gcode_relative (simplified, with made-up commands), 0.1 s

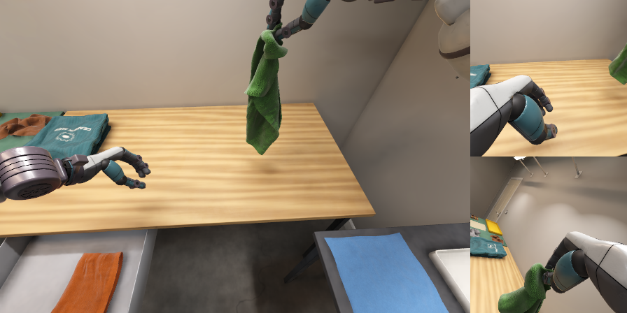R 668 -100 1354, 35 40 -85, 55 64 53, 1, tips 23 51 152, 25 74 155, 6 70 153. L 510 291 998, 1 -53 -85, -99 -14 8, 30, tips 22 -33 153, 30 -83 154, 6 -84 154. Base. Head 0 49. Camera 160 -1 1497, 66 0 -75, 0 -100 0

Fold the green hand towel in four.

T1 G91 G1 X-0.8 Y2.5 Z5.3 A0.0 B0.2 C1.7 S0.0
T2 G91 G1 X-0.7 Y-1.1 Z1.3 A-3.7 B-0.2 C0.9 S30.4
